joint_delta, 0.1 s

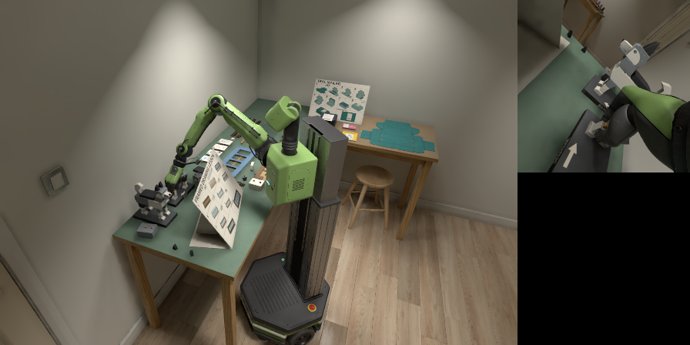R joints -39 127 105 11 86, 513 -340 64, 15 -11 -98, 68 73 2, 4, tips 15 32 124, 16 58 125, 7 45 63, -11 43 56. Torso joints 572. Base. Camera 620 999 1072, -33 -76 -57, -92 39 2

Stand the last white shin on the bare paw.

R491514495499521496t501511497i502490497m500500500r500500500 B500500500
